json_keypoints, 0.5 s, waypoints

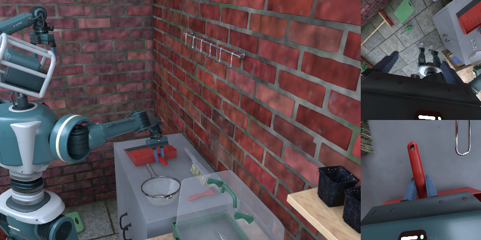R 555 -317 939, -26 -33 -91, -78 63 0, 22. L 387 229 1461, 0 0 -100, 0 -100 0, 110. Camera -785 -998 1844, 84 36 -41, 40 -91 3
{"right": {"points": [587.1, -277.5, 1047.5, 571.6, -329.9, 938.6, 539.0, -303.5, 938.6]}, "left": {"points": [386.9, 229.0, 1580.7, 386.8, 164.0, 1460.7, 386.8, 294.0, 1460.7]}}

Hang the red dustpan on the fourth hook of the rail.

{"right": {"points": [561.2, -272.4, 1048.0, 547.7, -320.4, 938.4, 529.7, -311.5, 938.5]}, "left": {"points": [386.8, 229.2, 1580.7, 386.6, 164.1, 1460.8, 386.6, 294.1, 1460.7]}}
